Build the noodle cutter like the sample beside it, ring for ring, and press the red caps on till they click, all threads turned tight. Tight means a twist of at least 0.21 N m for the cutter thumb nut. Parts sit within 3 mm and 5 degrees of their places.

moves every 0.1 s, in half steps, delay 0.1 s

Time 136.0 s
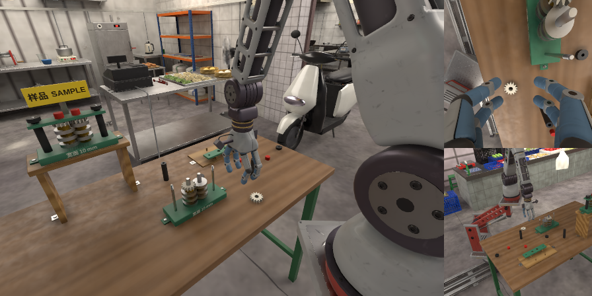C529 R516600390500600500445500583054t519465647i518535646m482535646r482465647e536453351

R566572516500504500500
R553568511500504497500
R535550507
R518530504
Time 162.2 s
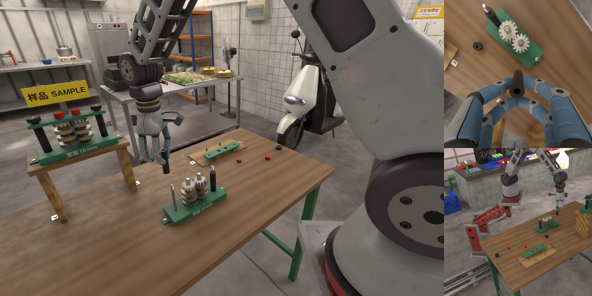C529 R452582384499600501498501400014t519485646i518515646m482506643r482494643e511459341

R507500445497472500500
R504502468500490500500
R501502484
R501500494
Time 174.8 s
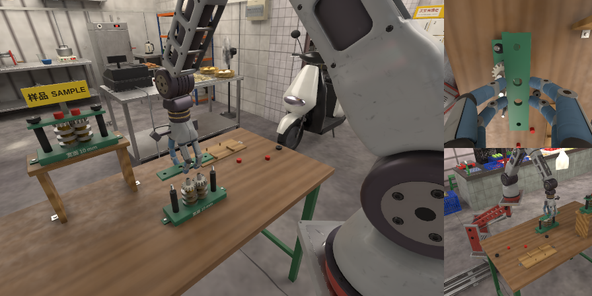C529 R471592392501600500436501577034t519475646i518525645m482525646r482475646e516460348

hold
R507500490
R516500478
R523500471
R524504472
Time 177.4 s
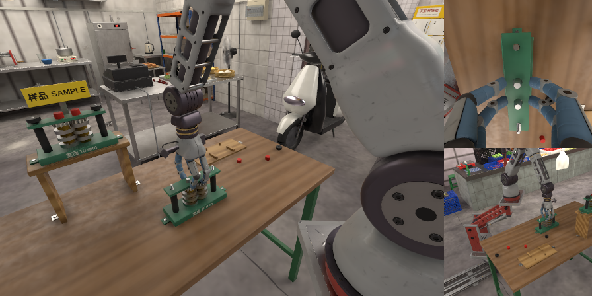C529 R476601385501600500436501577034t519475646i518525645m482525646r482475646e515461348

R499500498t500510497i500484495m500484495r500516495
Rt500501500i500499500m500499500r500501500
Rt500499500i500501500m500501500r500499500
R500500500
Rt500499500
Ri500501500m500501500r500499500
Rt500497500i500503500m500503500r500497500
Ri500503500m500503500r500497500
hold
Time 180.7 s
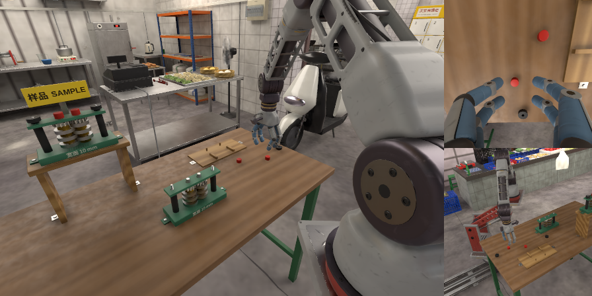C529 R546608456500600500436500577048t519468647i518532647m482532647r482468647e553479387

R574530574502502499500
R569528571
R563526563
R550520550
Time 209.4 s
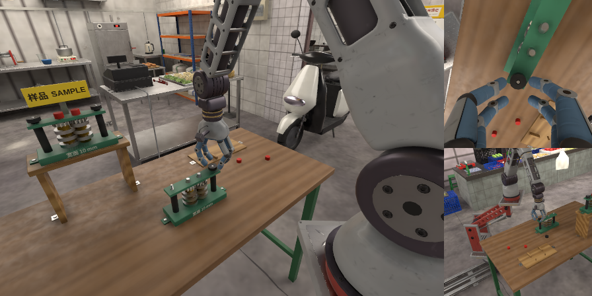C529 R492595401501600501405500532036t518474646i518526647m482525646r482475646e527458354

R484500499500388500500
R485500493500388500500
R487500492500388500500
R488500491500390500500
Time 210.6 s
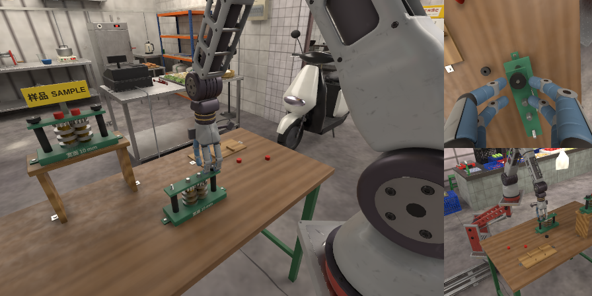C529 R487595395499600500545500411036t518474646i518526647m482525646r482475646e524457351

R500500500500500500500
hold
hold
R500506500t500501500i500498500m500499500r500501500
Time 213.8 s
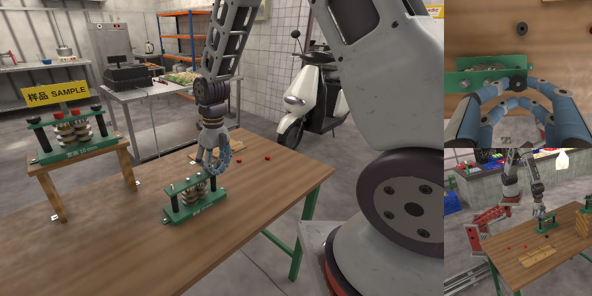C529 R493598393501600499585500553024t519480646i518520646m482507643r482493643e526457352

R484500499500618500500m500500501
R482500503500618500500
R485500506500610500500t500511496i500483494m500497499r500503499
R491500504500568500500m500496498
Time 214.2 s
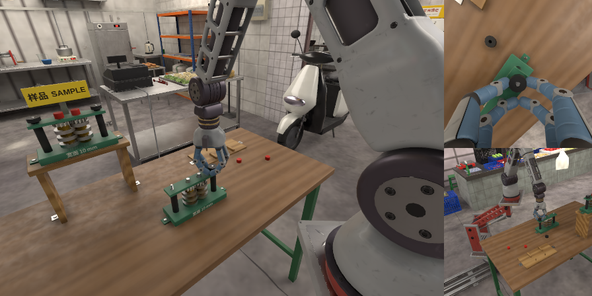C529 R489598393500600499595500468024t518480646i518520647m482508643r482494642e524458352

R497500502500524500500m500497498
Rt500510497m500498499
hold
R500500500500502500500t500507497i500488496r500501499
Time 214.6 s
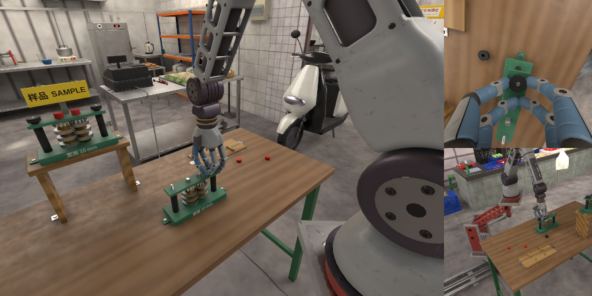C529 R488598393499600499581500441024t518480646i518520647m482507643r482494642e524458352

R498500501500506500500t500503499i500496499m500499500r500501500
R498500501500508500500t500499500i500501500m500501500r500499500
R499498498
R502496499500490500500t500499500m500501500r500499500
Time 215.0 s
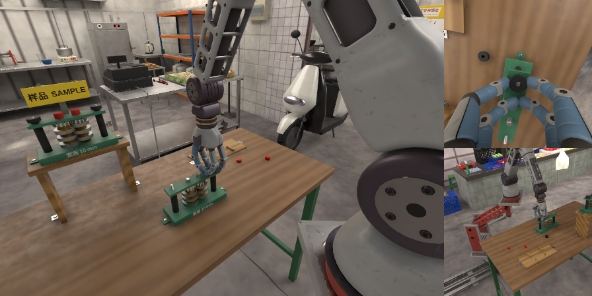C529 R488598394499600499579500438026t518479646i518522647m482508643r482494642e524458352

R508494497500448500500t500499500i500501500m500501500r500498500
R511490495500406500500t500497500i500503500m500503500r500497500
R514490495500388500500t500495500i500505500m500510502r500490502
R516492498500386500500i500504500m500513503r500486503
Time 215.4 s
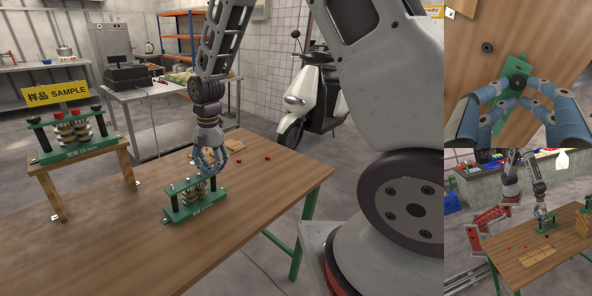C529 R489596393500600499596500471030t518477647i518523647m482510643r482492642e525457351

R517496503500386500500t500499500i500501500m500511503r500487503
R516498505500386500500t500501500m500508502r500491502
R513500508500386500500
R511500512500386500500
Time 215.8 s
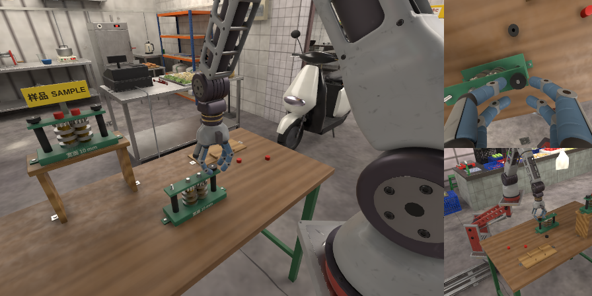C529 R493595393500600499585500553036t518474647i518526647m482523646r482477646e527456350

R508500514499384498500
R506500515499384498500m500501500r500499501
R503502515500386500500
R499500516500386500500
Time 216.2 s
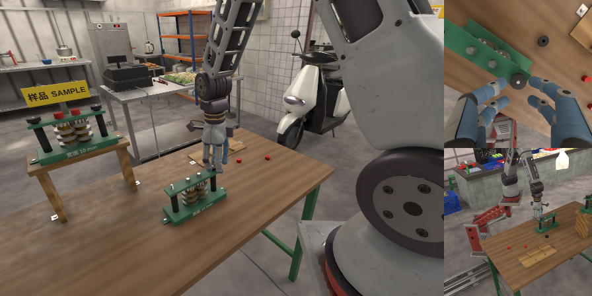C529 R495595396501600499515500599036t518475647i518526647m482525647r482475646e528456352

R493500515500386500500
R492500513500386500500
R491500512500386500500
R488500511500384500500
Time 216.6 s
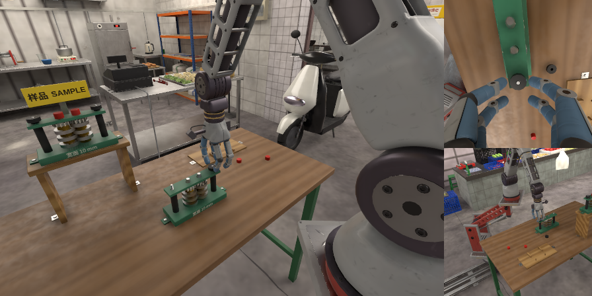C529 R494595399501600500435500576036t518475647i518526647m482525647r482475647e527457353

R484500509500384500500
R484500505500386500500
R484500499500386500500
R484500495500386500500
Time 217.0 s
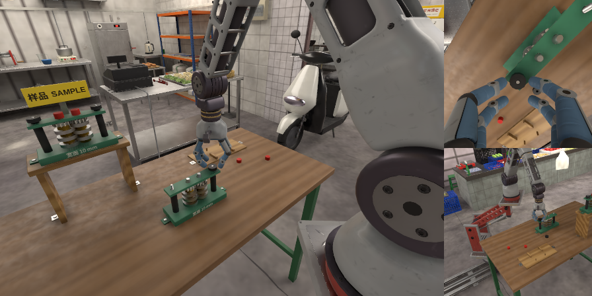C529 R491595401500600501400500501036t518475647i518526647m482525647r482475647e526458354

R485500493500386500500
R487500492502392499500
R492500493500430500500
R498500497500470500500
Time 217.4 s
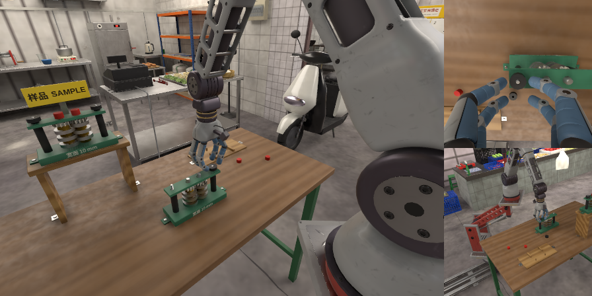C529 R488595400499600501433500426036t518475647i518526647m482525647r482475647e524459353

R500500500500490500500
hold
hold
hold
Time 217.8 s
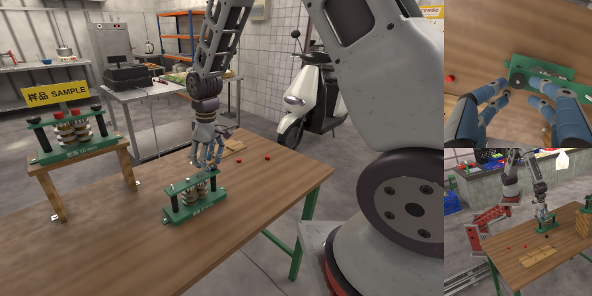C529 R487595399499600501444500417036t518475647i518526647m482525647r482475647e524459353

hold
R500506500t500503500i500496500m500497500r500504500
R499512498t500507500i500492500m500493500r500507500
R499514498t500510500m500490500r500505500
R500508500500502500500t500502500i500494500m500495500r500506500
R501504502500510500500t500499500i500499500m500495500r500506500
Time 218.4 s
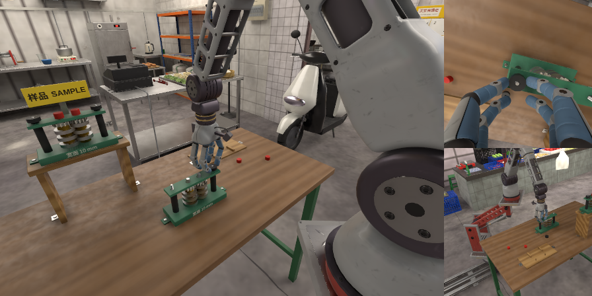C529 R487597399499600501444500417026t518479647i518521647m482519647r482480647e523459354

R501504502500526500500t500513495i500481493m500485494r500516494
R506504505500560500500t500526489i500466483m500470484r500530484
R512502509500594500500t500533483i500458475m500465477r500535477
R515500507500608500500t500531485i500460477m500475484r500525484
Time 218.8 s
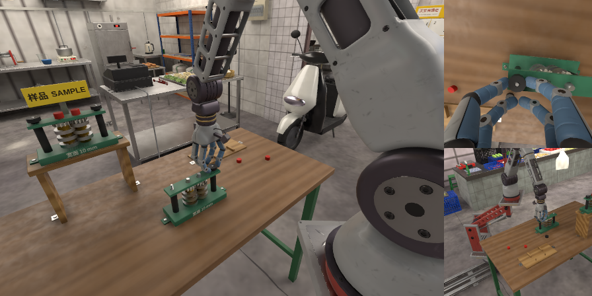C529 R488598400500600501426500433023t518480647i518519647m482505642r482494642e523460355

R515500504500612500500t500528486i500462478m500478486r500522486
R517500500500612500500t500527487i500463480m500479488r500521488
R516500495500612500500t501526487i500464480m500480488r500520488
R514500492500612500500t501525488i500464481m500481489
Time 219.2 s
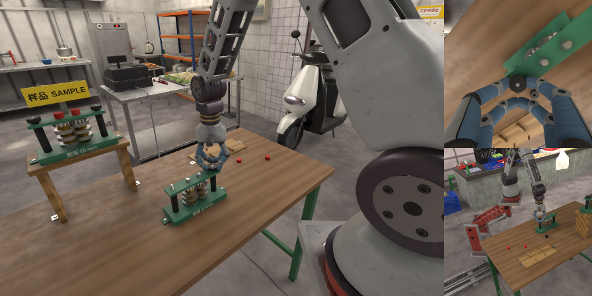C529 R491598401500600501400500508022t518481646i518519647m482505641r482495642e525460355

R513500491500614500500i500465482r500519489
R511500487500614500500
R508500484500612500500
R505500484500612500500
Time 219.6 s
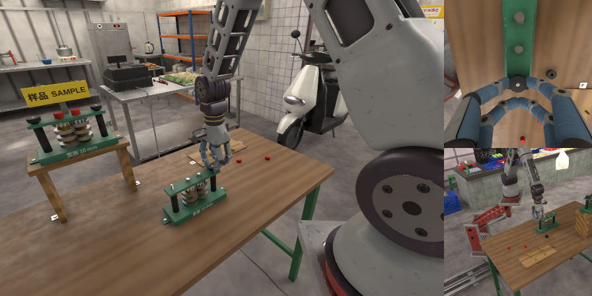C529 R494598399501600500440500580023t518481646i518519647m482505642r482495642e526459355

R503500483500612500500
R497500482500612500500
R494500482500612500500
R491500484500612500500
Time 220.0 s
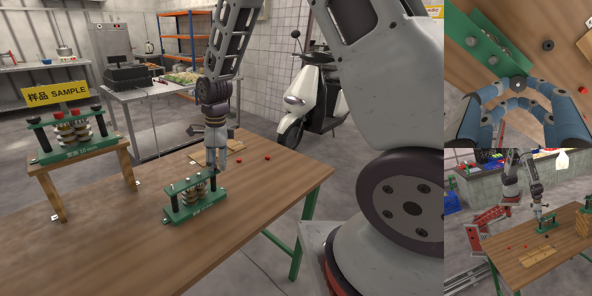C529 R495598396501600500520500598023t518481646i518519647m482505642r482495642e527458353

R489500485500610500500
R492500489500594500500
R495500489500574500500t500523489
R496500491498556501500
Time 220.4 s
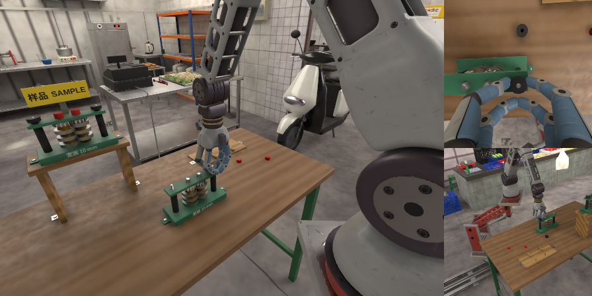C529 R492598394500600500583500556021t519482646i518519647m482505642r482495642e526457352

R497500492497542500500
R500500493499524498500
hold
hold
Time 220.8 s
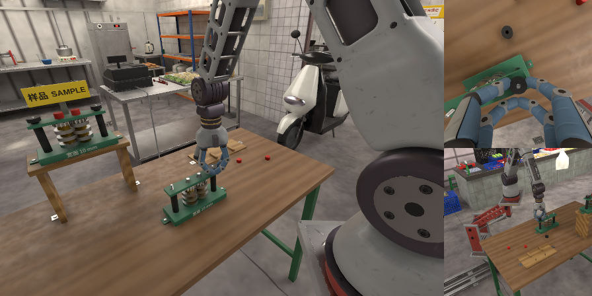C529 R491598394500600500596500528022t518482646i518519647m482505642r482495642e525457352

Rt500518493i500472487m500486492r500514492
Rt500506498i500490497m500495498r500505498
Rt500499500i500500501m500500501r500500501
Ri500501500m500501500r500499500
hold
Rt500500499i500500499m500500499r500500499
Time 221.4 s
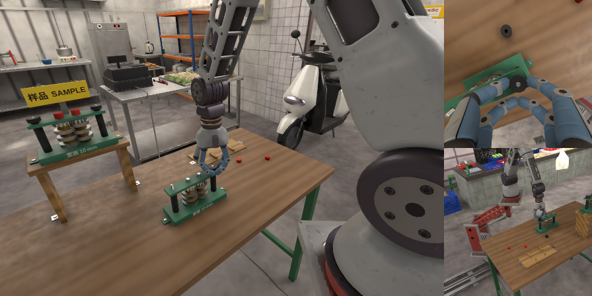C529 R492598393500600499596500527027t518480646i518522648m482507643r482493643e525457352

R499500498t500498500i500501500m500502500r500498500
Rt500493500i500505499m500510502r500490502
Rt500490500i500509499m500518503r500483503
Rt501493500i500506499m500517503r500483503
Rt501498500i500502500m500512502r500488502
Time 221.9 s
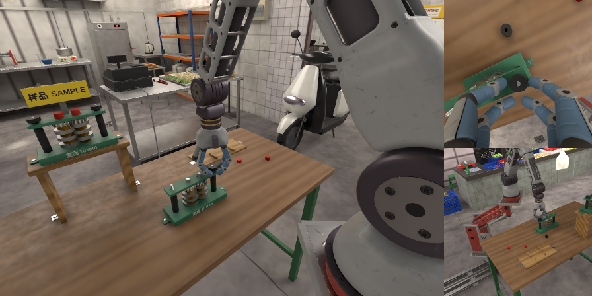C529 R492598393500600499596500527038t518473646i518527647m482516644r482484644e525457352

hold
R500498500m500503501r500497501
R500486500m500502501
R500474503
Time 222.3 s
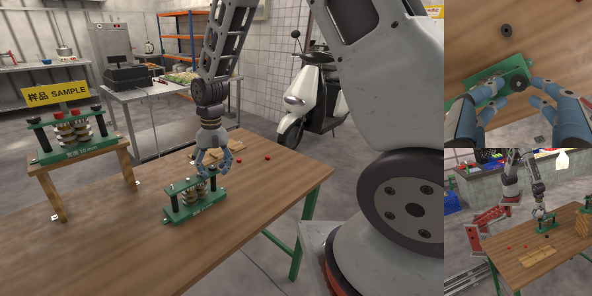C529 R492598393500600499596500527043t519470646i518529647m482527646r482473646e525457352

R493464518500492500500
R484460536500476500500
R476468552500446500500
R474484559500418500500
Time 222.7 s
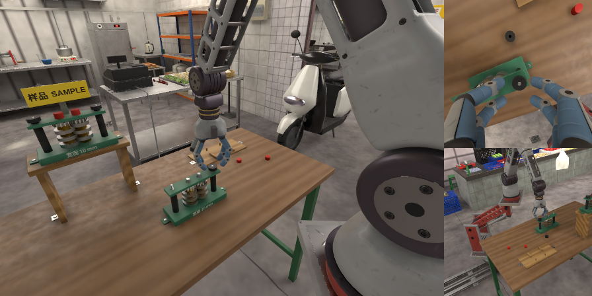C529 R490590396500600499594500535043t519471646i518529647m482529647r482471647e527455350

R474500556500406500500
R480508550500404500500
R480516544500402500500
R482522540500402500500
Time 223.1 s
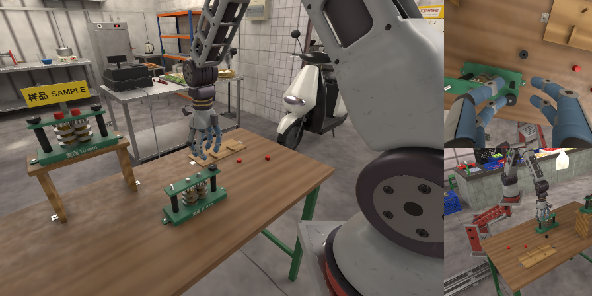C529 R485589408501600499553500585043t519471646i518529647m482529647r482471647e525460355

R483530535500402500500
R486534532500402500500
R489538528500402500500
R489544525500402500500
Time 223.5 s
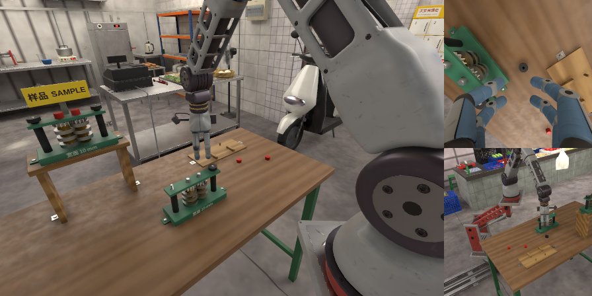C529 R481595416501600500482501598043t519471646i518529647m482529647r482471647e521467362

R491550522500402500500
R491556519500406500500
R492560516500418500500
R495562514500436500500
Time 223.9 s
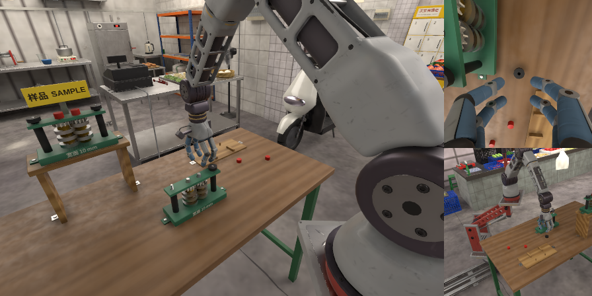C529 R479606421501600500421501562043t519471646i518529647m482529647r482471647e517475369

R499548508501464502500
R498530504501488502500
R498514501
R500506500500500500500
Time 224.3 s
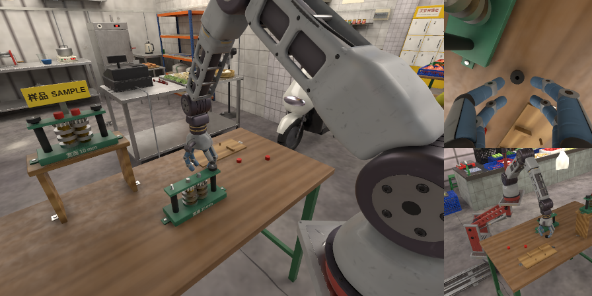C529 R478616423500600501406500535043t519471646i518529647m482529647r482471647e514482373

hold
hold
hold
R504510499500516500500
R507520500500528500500
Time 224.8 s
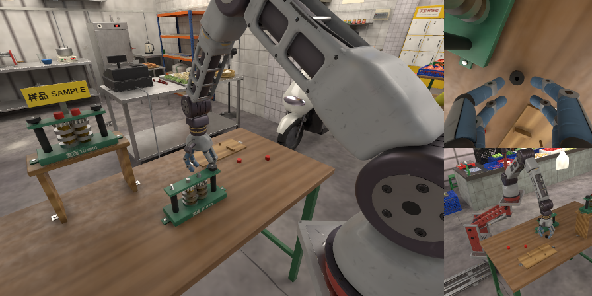C529 R478617423500600501406500535043t519471646i518529647m482529647r482471647e514482374

R504526499500520500500
R502524499500508500500
R500520500
R500514500
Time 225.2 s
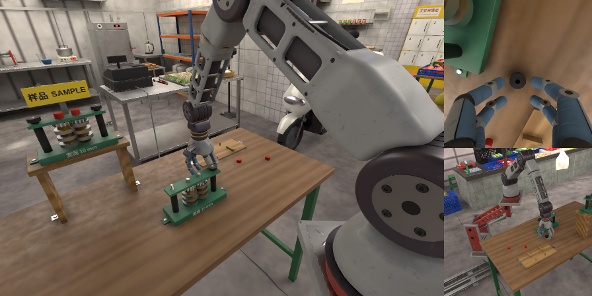C529 R479622423501600501412500547043t519471646i518529647m482529647r482471647e513485375

hold
hold
hold
Rt500503500i500497500m500496500r500504500
Rt500506500i500493500m500493500r500507500
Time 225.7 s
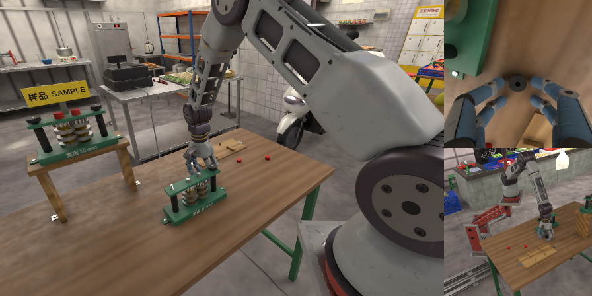C529 R479624423501600501412500547042t519471646i518529647m482529647r482472647e512486376

Rt500509500i500490500m500490500
Ri500495500m500495500r500505500
Ri500495500m500495500r500505500
Rt500504499i500492498m500492498r500508498
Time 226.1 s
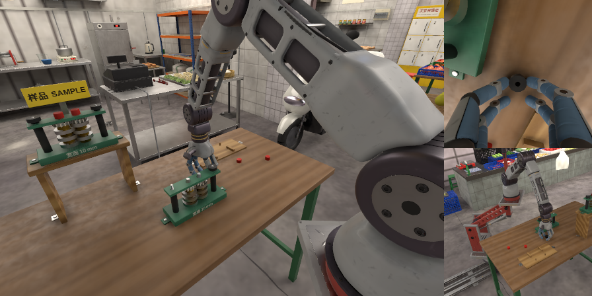C529 R479623423501600501412500547027t519479646i518522647m482520647r482479647e512486376

Rt500515494i500475490m500477490r500523490
Rt500525488i500464480m500467481r500533481
R500492500t500524489i500467483m500476486r500524487
R499478498t500523491i500469485m500483492r500516492
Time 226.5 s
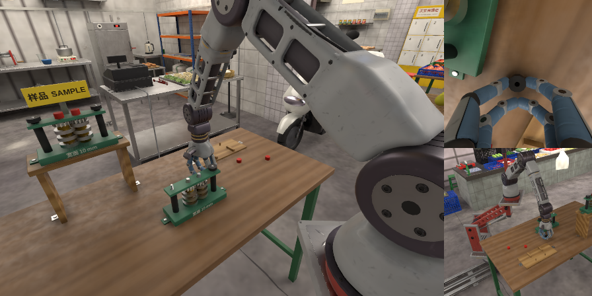C529 R479623423501600501412500547023t519480646i518518646m482505641r482494640e512486376

R495454486500484500500t500521492i500471487m500486494r500514494
R489430471500458500500t499520492i500472488m500487494r500513494
R482420459500432500500t499518493i500475489m500489495r500511495
R479426451499410498500t500516494i500477491m500492496r500508497
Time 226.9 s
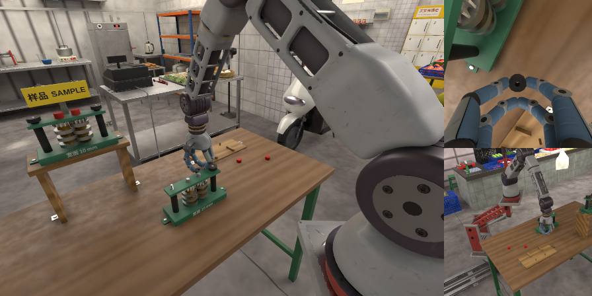C529 R477612419500600501404500528023t518480646i518519646m482505642r482494642e514479371

R478438447499396498500t500514495i500479492m500494497r500506498
R478448447500394500500t500513496i500481493m500495498r500505498
R476456448499394498500t500512496i500482493m500496498r500504498
R476460448499394498500t500512496i500483494m500497499r500503499
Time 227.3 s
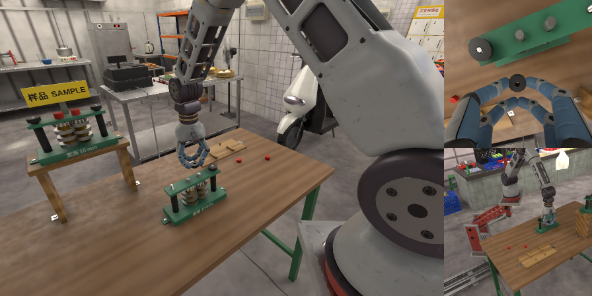C529 R473599407500600501411500454024t518480646i518519646m482505642r482493642e515468360

R478464447499394498500t500511496i500485495m500498499r500502499
R477466445500392500500t500510497i500486496m500499500r500501500
R475472442498392501500
R474476437497394500500t500509497i500487496m500500499r500501500
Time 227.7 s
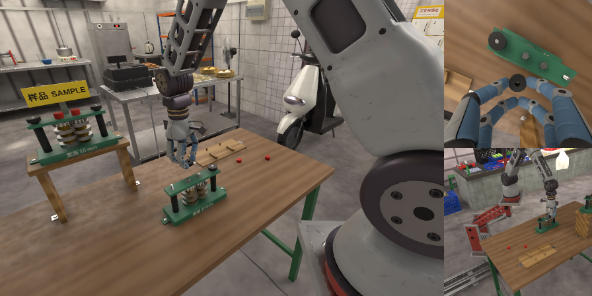C529 R468592397499600501462501407024t518480646i518520647m482506643r482493643e516462350

R471480430499394498500m500501500r500499500
R466484423500394500500t500508497i499489496r500498500
R465496419500406500500t500507498m500501501
R465510419500430500500t500508497i499488496
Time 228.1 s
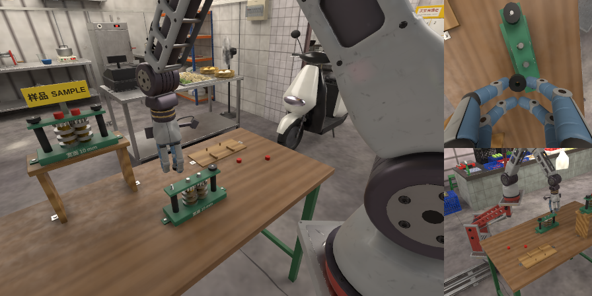C529 R461587380499600500548501412024t518480647i518520647m482507643r482491643e515457341

R473516433500458500500t500509497i499487496m500499500r500501500
R482516456498482501500i499487496m500498499r500502500
R492510479i499486496
R496506491i499487496
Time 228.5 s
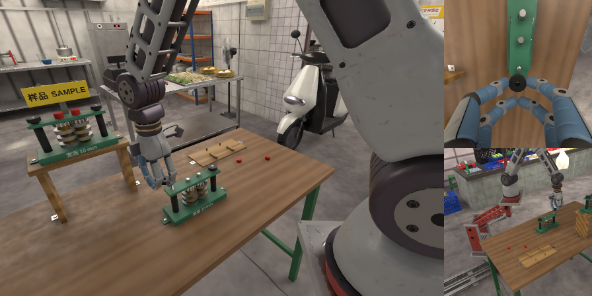C529 R456590367499600500570501429024t518480647i518520647m482507643r482492643e511457335

Rt500508497i499487496m500501500r500500499
Ri499488496r500499500
Ri499489496
Ri499488496
Rt500510497i499486495m500498499r500502499
Ri499485495m500497499r500503499
Ri499485494
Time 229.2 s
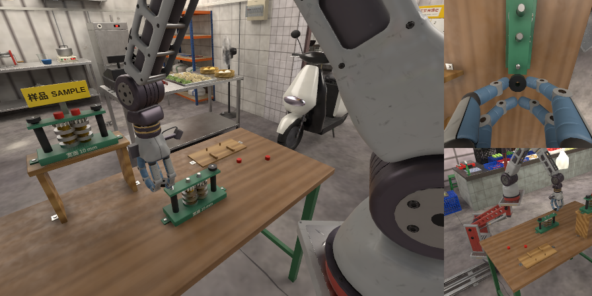C529 R455591366499600499570500429024t518480646i518520647m482507643r482492643e510458335

Ri499485495
Ri499486495m500499500r500501500
R505500504t500509497i498487496m500500501r500499500
R514500512i498488496
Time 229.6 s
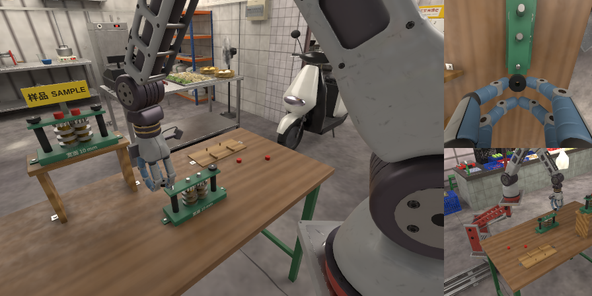C529 R455591367499600500570500429024t518480647i518519647m482506643r482492643e510458335

R517502517t500508497i498489496m500501500r500499500
R516504515i498489497r500499501
R513506511i498489497
R506506505i498488496r500501500
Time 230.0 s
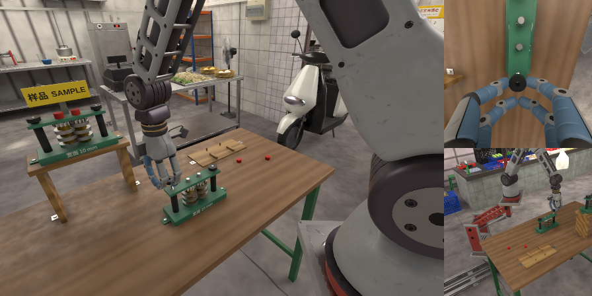C529 R459591370499600499570501429024t518480646i518520647m482507643r482491643e512457337

R503508500t500509497i498486495m500499499r500502499
R500508500i498486495
R500508500i498486495
R500506500i498486495m500498500
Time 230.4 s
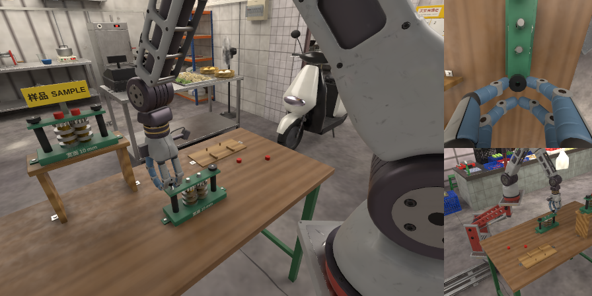C529 R459593370499600499570500429024t518480646i518520647m482507642r482492643e511458337

R500504500t500510497i498485495r500502499
Ri498485495
R500502500i498485495
Rt501509497i498486495m500499500r500501500
Ri498487496m500501500r500500501
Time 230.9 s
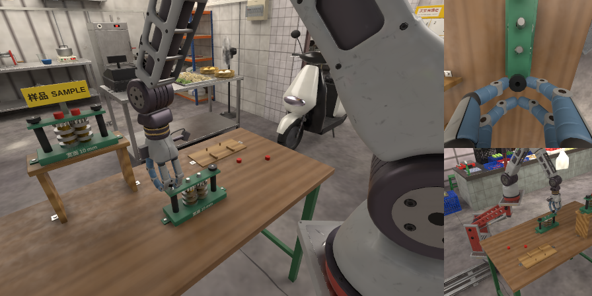C529 R459594370499600500570501429024t518480646i518520647m482506643r482492643e511458338

R500502500t500508497i498488496r500499500
R500508500i498489496m500501500r500499500
R500512500t500507497i498489496m500501500
R500510500t500508498i498488496
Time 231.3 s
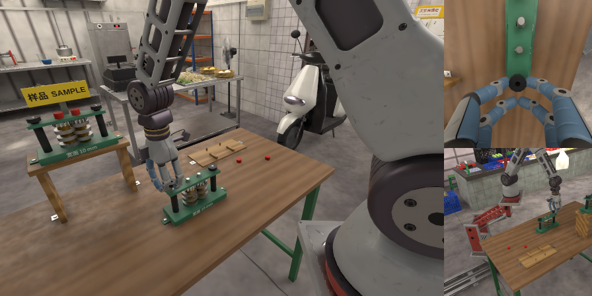C529 R459595370499600500570501429024t519480646i518520647m482507643r482491643e510459338

R500504500500506500500t500509497i498486495m500498499r500502499
R498500501500514500500t500511496i498483494m500495498r500505498
R498500507500542500500i498484494m500496498r500504498
R495500511500582500500i498485494m500498499r500502499
